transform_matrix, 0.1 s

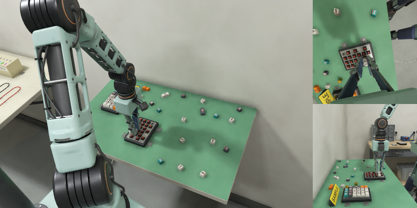R 389 189 61, 1 0 -100, -99 -13 -1, 16. Base. Camera -105 -338 847, 57 46 -69, 55 -83 -10
matrix: 0.125 -0.992 0.005 0.389 -0.992 -0.125 0.005 0.189 -0.004 -0.006 -1.000 0.061; gripper: 0.016
base: 0.000 0.000 0.000

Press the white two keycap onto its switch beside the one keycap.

matrix: 0.129 -0.992 0.005 0.389 -0.992 -0.129 0.005 0.189 -0.004 -0.006 -1.000 0.052; gripper: 0.007
